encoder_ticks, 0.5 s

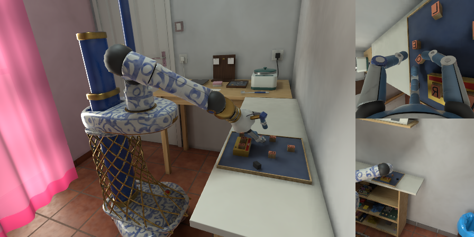R joints 66 71 62 104 -21 16 116, 625 -37 50, 55 56 -62, -44 -44 -78, 35, tips 0 -25 146, 22 12 146, -22 13 147. Torso joints 509. Base. Camera 667 -813 418, -42 83 -37, 91 42 -8
2800,2858,2756,3226,1806,2226,3372,35,0,-25,146,22,12,146,-22,13,147,509,0,0,2048

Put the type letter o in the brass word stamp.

2779,2875,2742,3212,1804,2213,3366,25,0,-22,146,21,12,146,-20,12,146,509,0,0,2048
